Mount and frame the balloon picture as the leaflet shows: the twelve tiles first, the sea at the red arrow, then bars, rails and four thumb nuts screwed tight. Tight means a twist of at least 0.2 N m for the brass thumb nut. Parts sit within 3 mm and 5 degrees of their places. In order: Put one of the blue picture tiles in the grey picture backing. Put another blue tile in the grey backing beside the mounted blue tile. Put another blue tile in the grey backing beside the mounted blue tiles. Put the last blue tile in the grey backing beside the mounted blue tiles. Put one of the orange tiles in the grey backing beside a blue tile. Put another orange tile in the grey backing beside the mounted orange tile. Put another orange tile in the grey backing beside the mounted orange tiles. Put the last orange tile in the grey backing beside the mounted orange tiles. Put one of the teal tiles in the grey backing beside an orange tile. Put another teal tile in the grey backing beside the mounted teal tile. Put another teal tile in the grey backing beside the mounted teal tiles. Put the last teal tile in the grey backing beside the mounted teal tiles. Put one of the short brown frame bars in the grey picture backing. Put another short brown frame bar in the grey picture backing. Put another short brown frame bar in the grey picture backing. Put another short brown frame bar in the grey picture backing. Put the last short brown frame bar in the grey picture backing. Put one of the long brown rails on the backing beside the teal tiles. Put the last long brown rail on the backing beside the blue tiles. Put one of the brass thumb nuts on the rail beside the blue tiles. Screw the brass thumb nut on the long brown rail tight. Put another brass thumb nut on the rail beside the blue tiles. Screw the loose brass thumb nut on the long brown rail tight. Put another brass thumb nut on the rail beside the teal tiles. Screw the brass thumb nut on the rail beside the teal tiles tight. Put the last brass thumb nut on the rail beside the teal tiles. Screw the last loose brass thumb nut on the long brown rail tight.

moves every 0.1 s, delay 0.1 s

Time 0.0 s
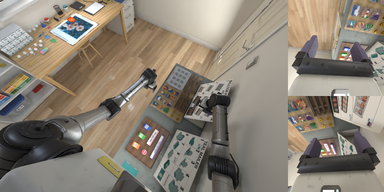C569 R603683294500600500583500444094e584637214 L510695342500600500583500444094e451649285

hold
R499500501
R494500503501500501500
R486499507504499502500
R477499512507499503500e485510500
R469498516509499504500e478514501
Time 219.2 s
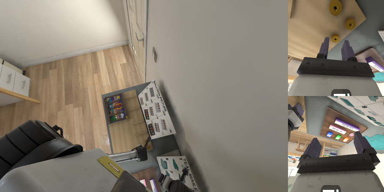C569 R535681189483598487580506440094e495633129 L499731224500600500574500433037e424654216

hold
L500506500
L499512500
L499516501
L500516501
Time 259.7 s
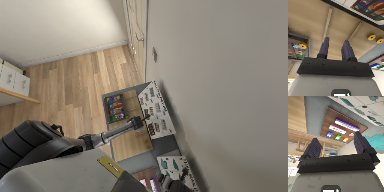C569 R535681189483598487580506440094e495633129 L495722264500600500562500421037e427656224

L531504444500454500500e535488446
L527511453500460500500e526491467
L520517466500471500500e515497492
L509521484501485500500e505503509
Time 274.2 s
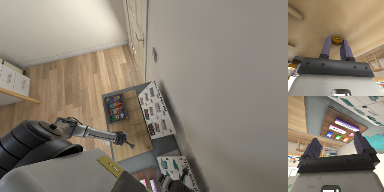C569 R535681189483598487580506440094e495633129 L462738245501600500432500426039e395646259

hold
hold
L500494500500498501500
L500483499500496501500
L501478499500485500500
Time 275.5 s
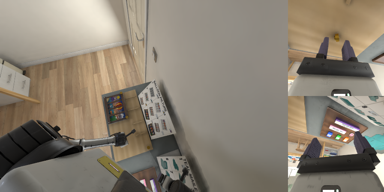C569 R535681189483598487580506440094e495633129 L464730244500600500560500420040e393646228

L503500497500446500500
L503500497500446500500
L503500497500445500500
L503500497500446500500e531494454
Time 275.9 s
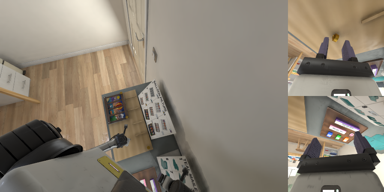C569 R535681189483598487580506440094e495633129 L465730242500600499599499486040e402644208

L503500498500446501500
L503500498501450501500
L503500497501455500500e535491468
L502500498500465500500e524494480
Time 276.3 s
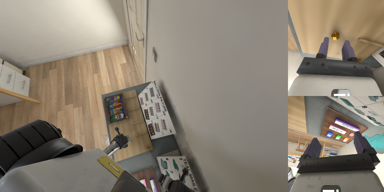C569 R535681188483598487580506440094e495633129 L466730241500600500584500554040e417641192

L501500500500475500500e511498492
L501499500500485500500e502500499
hold
hold
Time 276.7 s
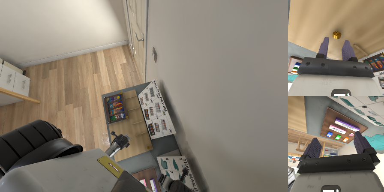C569 R535681188483598487580506440094e495633129 L466730241500600499568500574040e420640190

L501501500
hold
L500503500
L500508501
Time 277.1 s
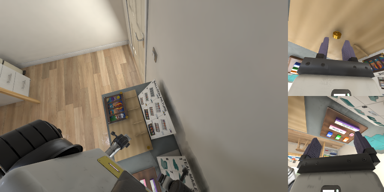C569 R535681189483598487580506440094e495633129 L466731241500600500568500573040e420641190

L500513501
L500516501
L500515500
L500513500
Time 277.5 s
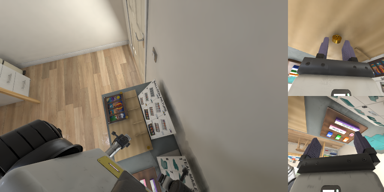C569 R535681188483598487580506440094e495633129 L466736241500600500568500573040e421643193

L500508500
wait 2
L500500500
hold
L500500500501500500460
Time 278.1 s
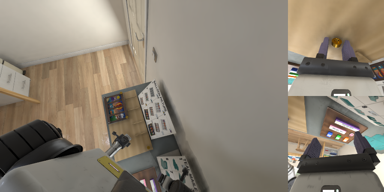C569 R535681189483598487580506440094e495633129 L466739241500600500568500573040e422643194

hold
L500500500
hold
hold
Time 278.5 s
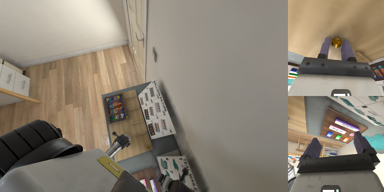C569 R535681189483598487580506440094e495633129 L466739241500600500568499573026e422643193

hold
hold
hold
L500494500
L500483500e494495495
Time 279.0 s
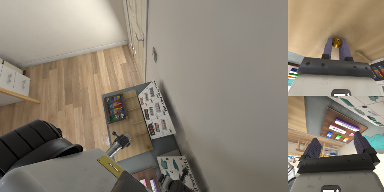C569 R535681189483598487580506440094e495633129 L466738241500600501568499573023e422643193

L501473500497507498500e483495498
L502467500492521494500e469499511
L503472500487534492500e462506530
L503484499482542491500
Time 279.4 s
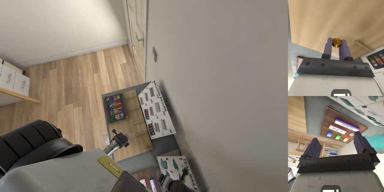C569 R535681189483598487580506440094e495633129 L467726241506599490584500554023e411642197

L503494499479546493500
L501498499477548496500
L499499499477549499500
L498499500477549503500
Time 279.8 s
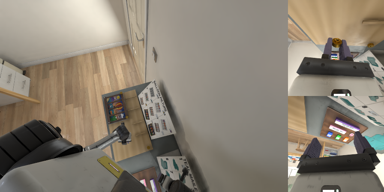C569 R535681189483598487580506440094e495633129 L468724240495591460599501490023e405650220

L497498502478548508500
L497497504480548511500
L497498505483544513500
L497500505488537513500
